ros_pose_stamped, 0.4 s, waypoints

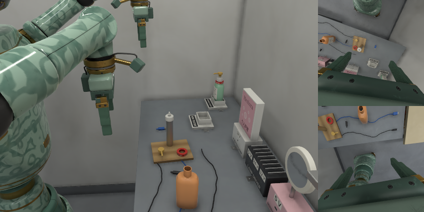R 401 -216 344, 0 0 -100, 0 -100 0, 110. L 520 167 444, 0 0 -100, 0 100 0, 110. Base. Camera 463 -748 637, 11 88 -46, 99 -14 -3
right_pose: {position: {x: 0.4008, y: -0.2157, z: 0.3439}, orientation: {x: 1.000, y: 0.000, z: 0.000, w: 0.001}}
right_gripper: {position: 0.1100}
left_pose: {position: {x: 0.5200, y: 0.1665, z: 0.4441}, orientation: {x: 0.000, y: 1.000, z: 0.000, w: 0.001}}
left_gripper: {position: 0.1100}
base: {forward: 0.0000, left: 0.0000, turn_left: 0.000}

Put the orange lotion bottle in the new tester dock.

right_pose: {position: {x: 0.4006, y: -0.2161, z: 0.3440}, orientation: {x: 1.000, y: 0.000, z: 0.000, w: 0.001}}
left_pose: {position: {x: 0.5197, y: 0.1662, z: 0.4444}, orientation: {x: 0.000, y: 1.000, z: 0.000, w: 0.001}}
base: {forward: 0.0449, left: 0.0066, turn_left: -0.144}
